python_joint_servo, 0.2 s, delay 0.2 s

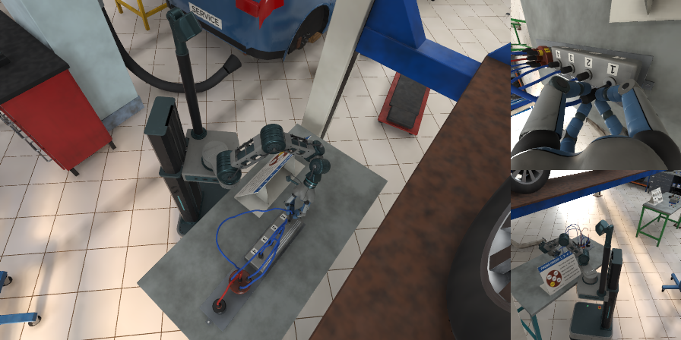R joints 58 -67 36 91 70 60 -66, 463 -285 136, -32 -52 -79, 89 11 -44, 15, tips 0 -24 156, 12 0 151, 0 10 150, -24 0 156. Torso joints 586. Base. Camera 264 -809 1363, 1 52 -86, 100 6 4
arm.servo_j([1.007, -1.163, 0.635, 1.597, 1.225, 1.053, -1.146])
arm.gripper.move(0.015)
arm.move_thumb(0.000, -0.024, 0.156)
arm.move_index(0.012, 0.000, 0.151)
arm.move_middle(0.000, 0.010, 0.150)
arm.move_ring(-0.024, 0.000, 0.156)
torso.move(0.586)
base.move(0.000, 0.000, 0.000)

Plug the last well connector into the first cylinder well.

arm.servo_j([0.867, -1.012, 0.674, 1.649, 1.243, 1.013, -1.147])
arm.gripper.move(0.000)
arm.move_thumb(0.000, -0.015, 0.153)
arm.move_index(0.009, 0.000, 0.150)
arm.move_middle(0.000, 0.009, 0.150)
arm.move_ring(-0.006, 0.000, 0.148)
